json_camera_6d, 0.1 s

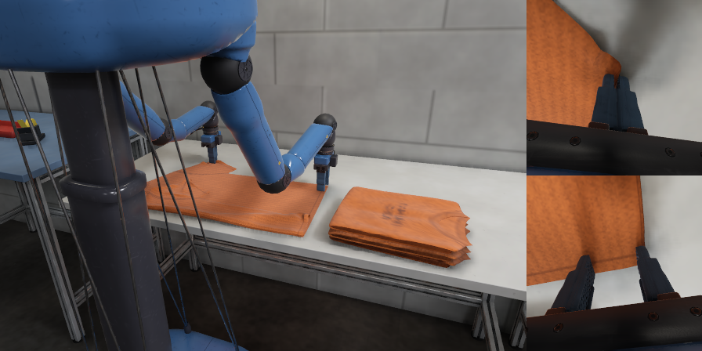R 216 32 1365, 3 92 40, 37 -38 85, 50. L -219 -68 1650, 3 92 40, 37 -38 85, 4. Base. Camera 599, -3 -92 -40
{"right": {"position": [0.216, 0.032, 1.365], "rotation": [-0.928, -0.122, 0.352, 0.371, -0.379, 0.848], "gripper": 0.050}, "left": {"position": [-0.219, -0.068, 1.650], "rotation": [-0.928, -0.121, 0.352, 0.371, -0.380, 0.848], "gripper": 0.004}, "base": [0.000, 0.000, 0.000]}

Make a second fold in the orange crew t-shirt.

{"right": {"position": [0.216, 0.038, 1.368], "rotation": [-0.928, -0.122, 0.352, 0.371, -0.378, 0.848], "gripper": 0.050}, "left": {"position": [-0.218, -0.064, 1.651], "rotation": [-0.928, -0.121, 0.351, 0.370, -0.377, 0.849], "gripper": 0.006}, "base": [0.000, 0.000, 0.000]}
